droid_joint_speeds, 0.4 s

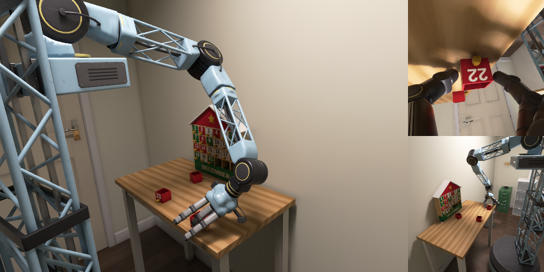R joints 12 100 -38 100 -94 -75 -104, 350 -201 37, -10 65 -75, -98 7 19, 60, tips 0 -43 176, 30 125 157, 0 40 178, -30 125 157. Torso joints 858. Camera -294 -697 562, 78 57 -25, 57 -82 -7

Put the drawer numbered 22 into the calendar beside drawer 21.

[0.00, 0.00, 0.00, 0.00, 0.00, 0.00, 0.00, 0.67, 0.000, 0.015, 0.000, 0.000, 0.000, 0.000, 0.000, -0.014, 0.000, 0.000, 0.000, 0.000, 0.000]
